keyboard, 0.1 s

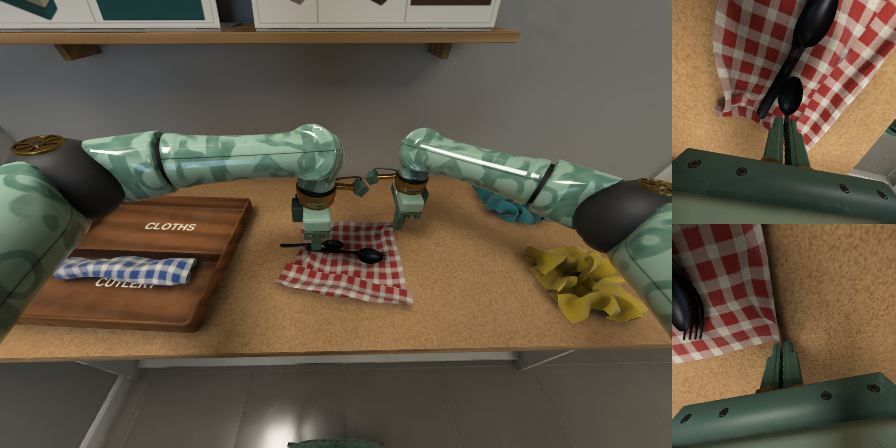R 162 423 412, -1 100 1, 1 -1 100, 2. L -43 378 312, -6 100 -1, 9 0 -100, 5. Base. Head 0 46. Camera 1267, 0 72 70, 100 0 0

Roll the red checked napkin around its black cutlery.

L> d8 f5 e2 l1
